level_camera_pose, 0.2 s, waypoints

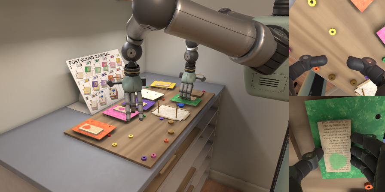R 256 471 1197, 0 100 1, -50 1 -86, 43, tips 0 -31 145, 23 30 147, 0 30 146, -23 30 146. L -46 380 806, -1 100 -1, -15 1 99, 28, tips 0 24 129, 23 -102 129, 0 -22 131, -23 -103 129. Base. Camera 1373, 0 37 93, 100 -1 0
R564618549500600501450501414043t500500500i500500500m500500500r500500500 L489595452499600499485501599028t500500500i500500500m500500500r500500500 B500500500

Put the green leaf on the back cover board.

R564614549500600501450501414028t500505499i500497499m500497499r500498500 Lt500499500m500499500
